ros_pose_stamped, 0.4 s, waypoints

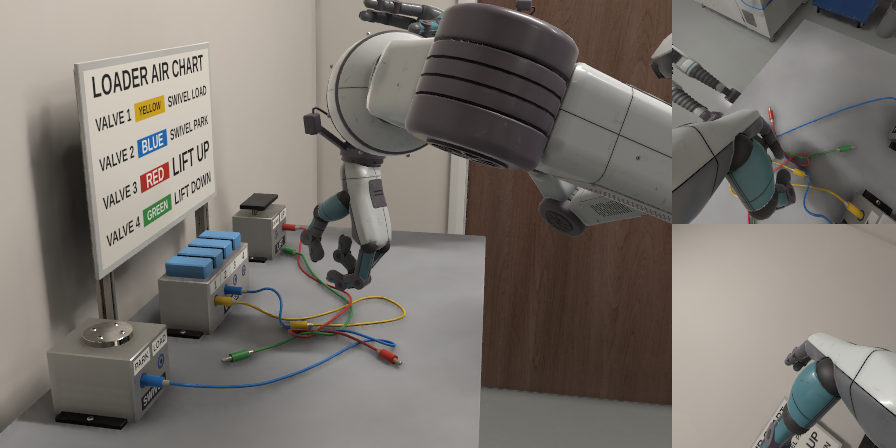R 652 -286 450, 70 70 13, 66 -71 24, 119, tips 21 -14 152, 30 130 154, 6 130 155. L 705 66 103, 59 -13 -79, 71 -38 59, 9, tips 24 -38 133, 26 -79 136, 8 -54 93. Camera 485 1062 488, 19 -94 -30, -98 -20 0
right_pose: {position: {x: 0.6522, y: -0.2864, z: 0.4497}, orientation: {x: -0.576, y: -0.322, z: -0.724, w: 0.201}}
right_gripper: {position: 0.1190}
right_thumb: {thumb_x: 0.0213, thumb_y: -0.0136, thumb_z: 0.1519}
right_index: {index_x: 0.0300, index_y: 0.1296, index_z: 0.1536}
right_middle: {middle_x: 0.0057, middle_y: 0.1303, middle_z: 0.1545}
left_pose: {position: {x: 0.7051, y: 0.0665, z: 0.1032}, orientation: {x: 0.800, y: 0.506, z: 0.227, w: 0.227}}
left_gripper: {position: 0.0085}
left_thumb: {thumb_x: 0.0244, thumb_y: -0.0376, thumb_z: 0.1330}
left_index: {index_x: 0.0260, index_y: -0.0790, index_z: 0.1356}
left_middle: {middle_x: 0.0083, middle_y: -0.0541, middle_z: 0.0929}

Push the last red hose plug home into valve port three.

right_pose: {position: {x: 0.6525, y: -0.2863, z: 0.4496}, orientation: {x: -0.576, y: -0.322, z: -0.724, w: 0.201}}
left_pose: {position: {x: 0.6667, y: 0.0874, z: 0.0898}, orientation: {x: 0.659, y: 0.694, z: 0.145, w: 0.252}}
left_thumb: {thumb_x: 0.0245, thumb_y: -0.0375, thumb_z: 0.1329}
left_index: {index_x: 0.0258, index_y: -0.0791, index_z: 0.1356}
left_middle: {middle_x: 0.0081, middle_y: -0.0546, middle_z: 0.0925}
